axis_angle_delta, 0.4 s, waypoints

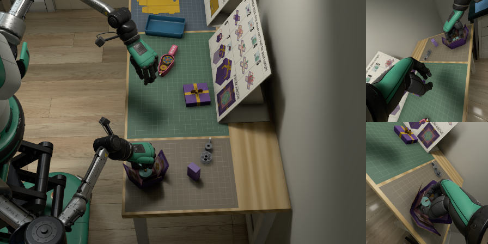R 510 -61 849, -1 1 -100, 94 33 -1, 13, tips 15 27 124, 16 67 125, 6 44 66, -10 41 58, -21 40 53. L 524 207 962, 7 -7 -100, -64 76 -9, 14, tips 15 -32 124, 23 -62 126, 6 -61 125, -10 -40 66, -21 -39 60. Base. Camera 583 -834 2154, 4 58 -81, 100 -6 1

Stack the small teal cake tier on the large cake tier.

right position: 0.1 -0.5 1.1; gripper: 0.0; thumb: 0.1 0.8 -0.2; index: 0.1 -0.8 -0.2; middle: 0.0 0.1 -0.4; ring: 0.0 0.1 -0.2; little: 0.0 0.1 -0.1
left position: 0.0 0.0 0.0; gripper: 1.4; thumb: 0.0 0.0 0.0; ring: 0.0 0.0 0.0; little: 0.0 0.0 0.0
base: 0.0 0.0 0.0
